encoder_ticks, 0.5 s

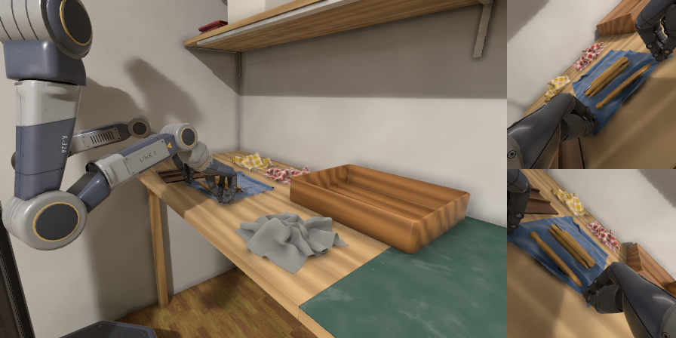R joints -50 -7 30 111 -5 -62 12, 433 -104 775, 10 2 -99, 98 17 10, 0, tips 13 44 124, 21 47 125, 2 48 126, -13 47 122, -28 49 109. L joints -11 -10 -6 114 -6 -60 8, 415 107 776, 11 -2 -99, -98 17 -11, 0, tips 13 -51 123, 22 -52 126, 2 -47 126, -13 -47 122, -28 -49 110. Torso joints 553. Base. Camera 74 -766 1070, 56 78 -27, 81 -58 1
1479,1963,2391,3306,1997,1343,2186,0,13,44,124,21,47,125,2,48,126,-13,47,122,-28,49,109,1924,1929,1981,3341,1977,1363,2136,0,13,-51,123,22,-52,126,2,-47,126,-13,-47,122,-28,-49,110,553,0,0,2048

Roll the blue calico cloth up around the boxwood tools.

1477,1951,2382,3335,1994,1324,2197,0,18,71,110,19,32,118,5,39,121,-13,47,122,-27,50,109,1923,1932,1980,3360,1977,1342,2136,0,17,-62,117,20,-43,122,5,-44,123,-13,-48,122,-28,-49,110,553,0,0,2048
